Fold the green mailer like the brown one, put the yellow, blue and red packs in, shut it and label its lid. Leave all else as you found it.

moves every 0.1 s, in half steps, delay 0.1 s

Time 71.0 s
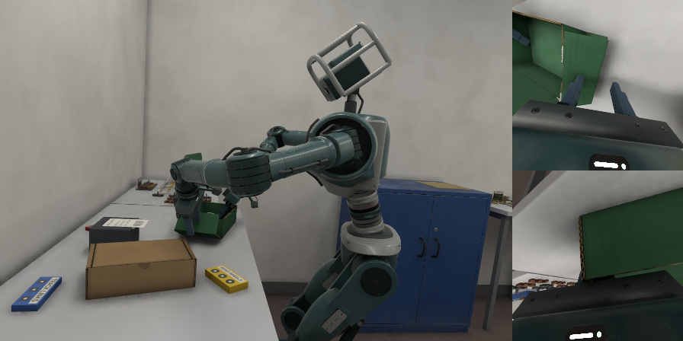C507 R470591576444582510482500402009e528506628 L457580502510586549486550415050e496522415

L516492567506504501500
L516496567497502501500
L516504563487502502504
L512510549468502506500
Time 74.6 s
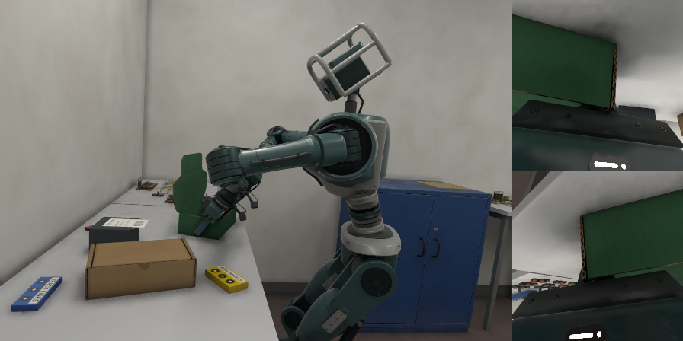C507 R470591575444582512480501402009e527507627 L457592520445583511480500402010e482523443

R501462503498498487500 L498460499497500489500
R504434502495500475500 L500434500495502475500
R505420498492502468500 L503422499494502468500
R507420499493504467474 L506422497494500468540
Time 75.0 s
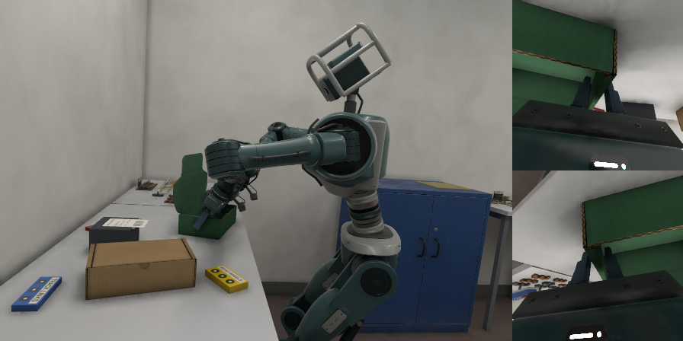C507 R470583576452587510480501402026e528500628 L457584520453588510480500402027e482517442

R509424509491514470500 L512426481496484478540e498450495
R512432520491528475500 L517436459498466487540
R515454531488542471500 L525464441498448490536
R519474537486550467500 L527490428501436489500
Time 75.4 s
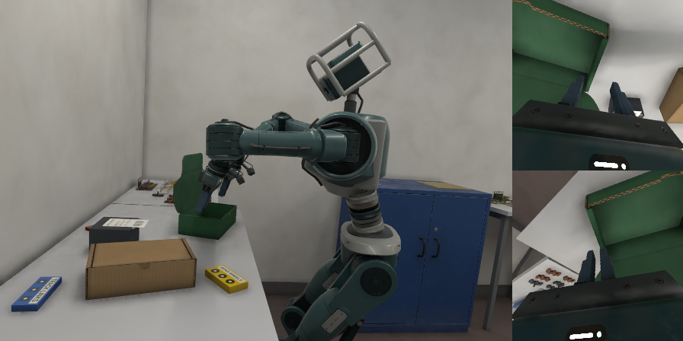C507 R472567578473596508470499405006e531489628 L460568516468595503492501400053e481507439

R520490543483554468500 L529504425501432489500
R522496543480556469500 L530508423501432489500
R524498544475556471500 L530510426503432490500
R522500543472556476500e531514528 L529512425505430491500
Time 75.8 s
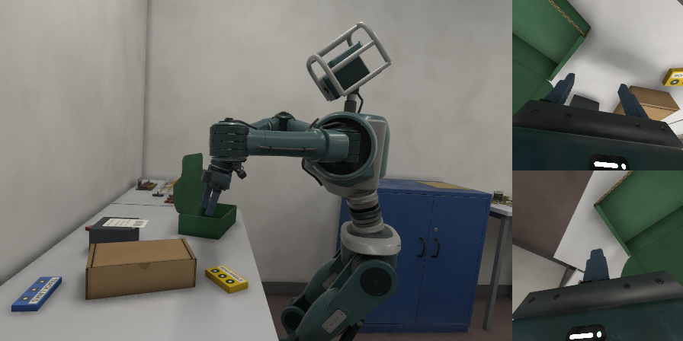C507 R476563586498600501436500423000e534490631 L466567500476597491539500408080e485508431

R521500545470554480500 L529512425506430492500
R521500545469554481500 L530512423506432492500
R522502543465554484500 L530512426508432493500
R522502543465556488500 L530514426508432493500
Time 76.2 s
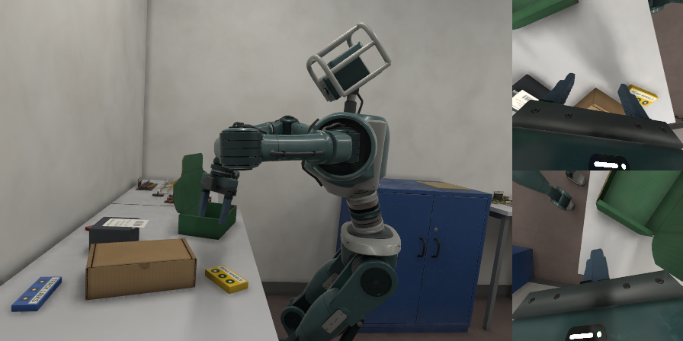C507 R481563596510597477410499456000e542494638 L472570484488598486579501439080e492510418

R523502546464556492500 L529512425509432496500
R523500546464554495500 L530512426509432496500
R524500544462554498500 L529512425510432498500
R521500541465550502500 L529514425510432498500
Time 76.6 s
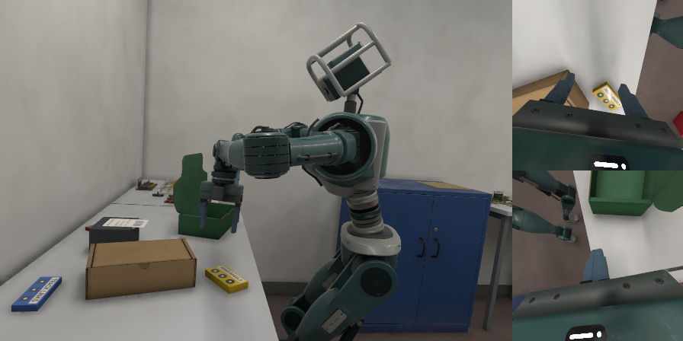C507 R486563605502586449400499496000e557501647 L479572468498599489599500485080e506511403

R513502527478532502500 L530512426509432500500
L529512425510432503500
R499500497 L528514426510434503500
L524512433508440502500
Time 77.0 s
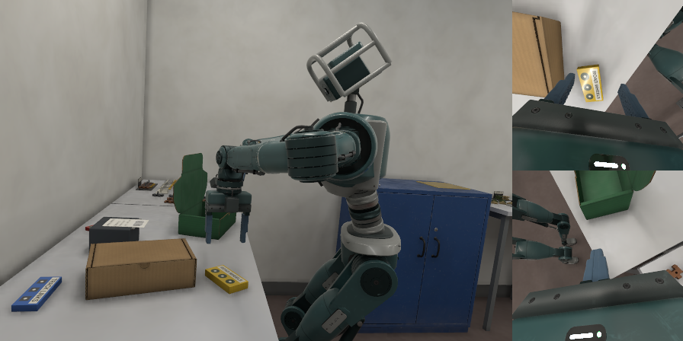C507 R488563611487576437402500521000e568505650 L486575452501600496593501536080e526509391

L518508457504462502500
L507502483502484501500
hold
L498500499
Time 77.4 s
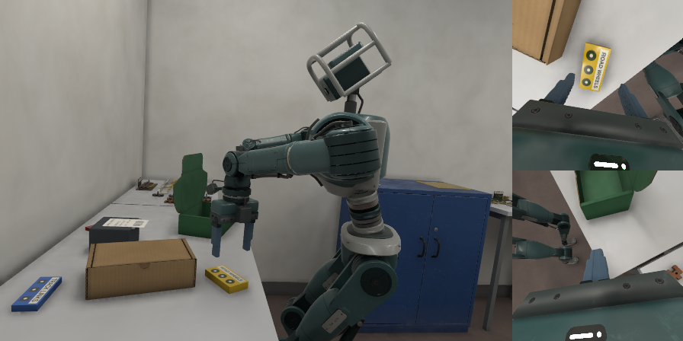C507 R488563611487577437402500520000e568505650 L490576442500600500579500562080e539506387

hold
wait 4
R503498499
hold
hold
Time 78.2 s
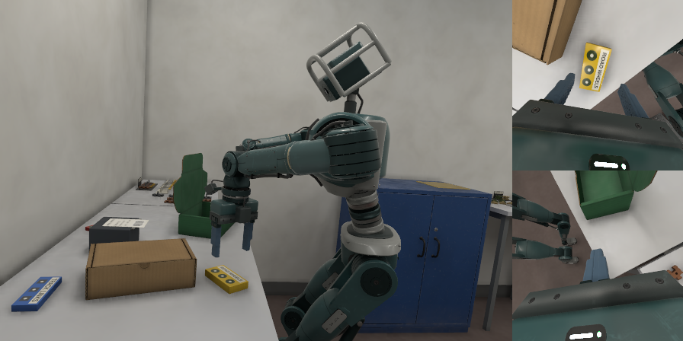C507 R489563611487577437402500520000e568505650 L490576442500600500579500562080e539506387

hold
L496530495500500500496
L491558491
L491566491
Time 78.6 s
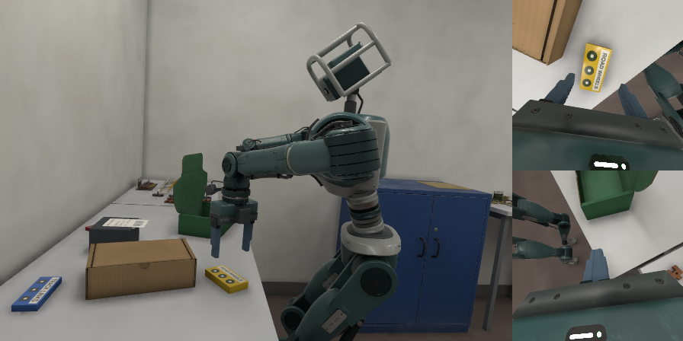C507 R489563611487577437402500520000e569504650 L489578442500600500579500562080e538506387

L495558493
L497548496
L498536499
L498520499500500500496
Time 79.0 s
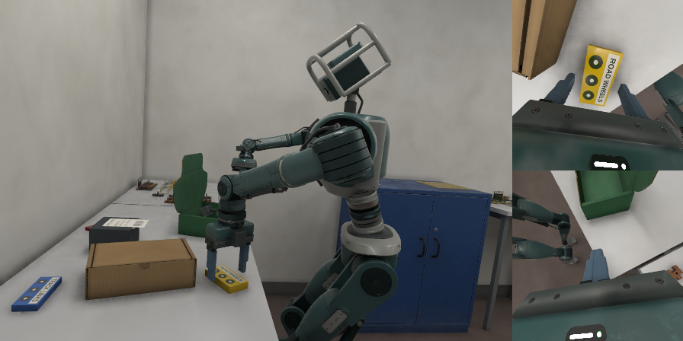C507 R489563611487577437402500520000e569504650 L488591440500600500579500562078e535508388

hold
L500500500500500500496
hold
L500498500500500500496
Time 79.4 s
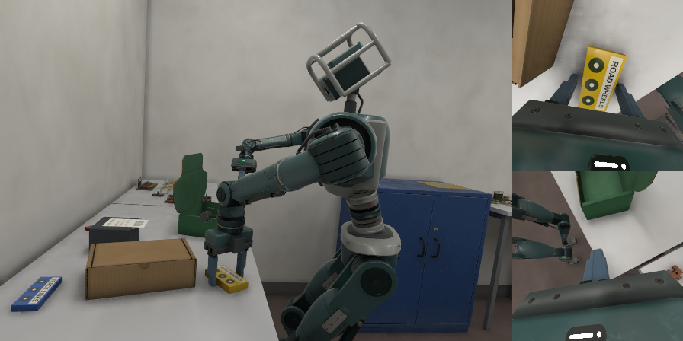C507 R489563611487577437402500520000e569504650 L488594440500600500579500562070e533508389

hold
L500500500500500500496
hold
L500500500500500500496
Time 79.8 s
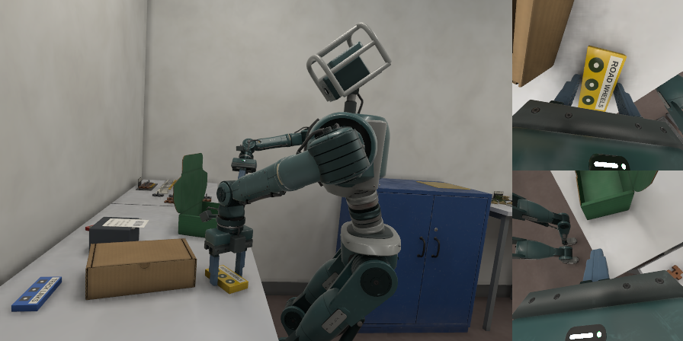C507 R489563611487577437402500520000e569504650 L488594440500600500579500562062e534508389

hold
L500500500500500500496
hold
L500500500500500500496
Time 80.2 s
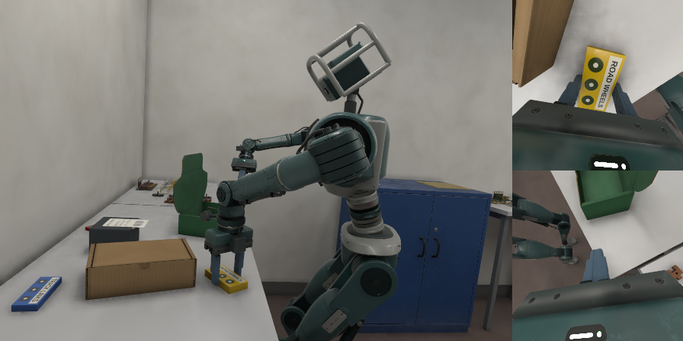C507 R489563611487577437402500520000e569504650 L488594440500600500579500562055e534508389

hold
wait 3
L505452507500502500500
L510408519500506500500
L505406550500514500500
